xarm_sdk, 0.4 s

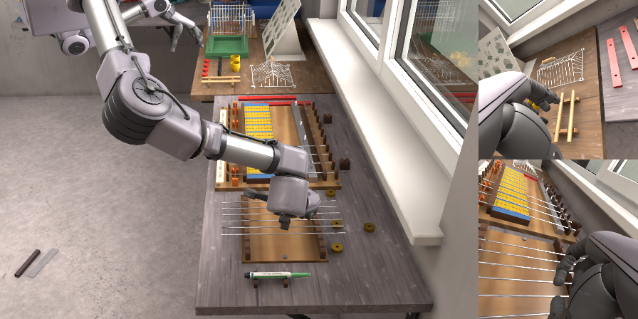R 322 -519 56, 5 22 -97, 85 50 16, 4, tips 15 33 108, 22 60 109, 5 43 74, -11 40 66, -27 37 59. L 487 386 190, 0 0 -100, -100 0 0, 96, tips 15 12 123, 26 -105 124, 5 -106 125, -16 -106 122, -40 -102 103. Base. Camera -185 -1173 743, 42 73 -53, 86 -50 -1
right.set_servo_cartesian([322.1, -519.0, 56.3, 170.8, -9.3, 122.2])
right.set_gripper_position(31)
right.move_thumb(15.1, 33.2, 108.1)
right.move_index(22.1, 60.1, 109.5)
right.move_middle(5.0, 43.5, 74.0)
right.move_ring(-11.3, 40.1, 65.6)
right.move_little(-27.0, 37.2, 59.0)
left.set_servo_cartesian([486.7, 385.5, 190.0, 180.0, 0.0, -90.1])
left.set_gripper_position(850)
left.move_thumb(15.0, 12.0, 123.1)
left.move_index(25.9, -105.5, 124.4)
left.move_middle(5.0, -106.2, 125.3)
left.move_ring(-16.1, -106.3, 121.7)
left.move_little(-39.7, -102.0, 103.2)
base.move(0.0, 0.0, 0.0)

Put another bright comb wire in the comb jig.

right.set_servo_cartesian([319.2, -521.2, 45.4, 170.5, -9.6, 122.7])
right.set_gripper_position(33)
right.move_thumb(15.0, 32.5, 108.1)
right.move_index(21.8, 60.1, 109.5)
right.move_middle(5.0, 43.5, 74.1)
right.move_ring(-11.4, 39.9, 65.2)
right.move_little(-27.3, 37.3, 58.4)
left.set_servo_cartesian([486.9, 386.1, 190.3, 180.0, 0.1, -90.1])
left.move_index(25.9, -105.4, 124.4)
